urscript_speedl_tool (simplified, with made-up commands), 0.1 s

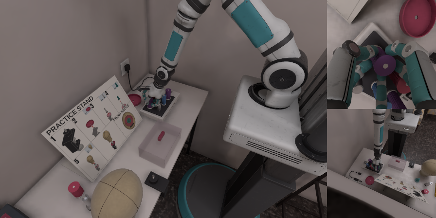R -59 675 752, -33 93 20, 54 1 84, 31, tips 0 -23 146, 23 -7 147, 14 19 146, -14 19 147, -23 -8 147. Base. Camera 772, 2 70 71, 100 -3 0

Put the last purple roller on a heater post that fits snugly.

speedl(in_tool([0.000, 0.000, 0.000, 0.00, 0.00, 0.00]), a=5)
rq_move(205)
set_thumb([0.000, 0.000, 0.000])
set_index([0.000, 0.000, 0.000])
set_middle([0.000, 0.000, 0.000])
set_ring([0.000, 0.000, 0.000])
set_little([0.000, 0.000, 0.000])
set_base([0.000, 0.000, 0.00])
